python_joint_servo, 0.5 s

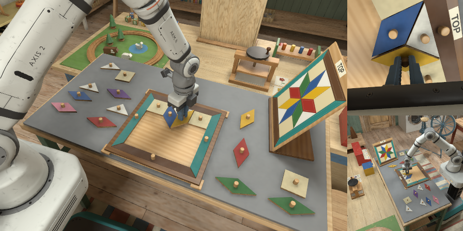R joints 34 44 107 -1 29 -100, 489 -289 48, 0 -1 -100, 92 -39 0, 12. Torso joints 542. Camera -98 -437 680, 66 21 -72, 30 -95 1
arm.servo_j([0.590, 0.769, 1.869, -0.015, 0.503, -1.748])
arm.gripper.move(0.012)
torso.move(0.542)

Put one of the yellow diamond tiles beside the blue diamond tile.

arm.servo_j([0.588, 0.783, 1.862, -0.016, 0.495, -1.745])
arm.gripper.move(0.007)
